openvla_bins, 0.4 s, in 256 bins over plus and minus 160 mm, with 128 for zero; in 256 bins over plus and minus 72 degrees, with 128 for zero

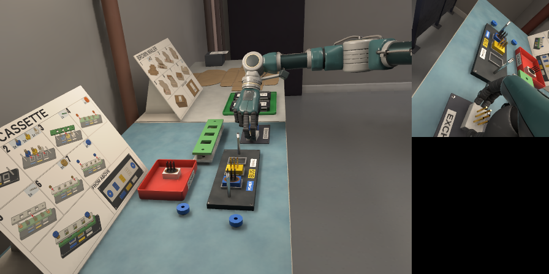R 154 -16 1075, 10 90 42, -36 42 -83, 39, tips 15 19 124, 23 73 125, 6 73 125, -10 40 61, -21 40 56. Base. Camera 1325, -9 -90 -42

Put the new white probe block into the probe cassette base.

123 82 105 128 129 128 64 128 128 128 128 128 128 128 128 128 128 128 126 128 129 126 128 128 128
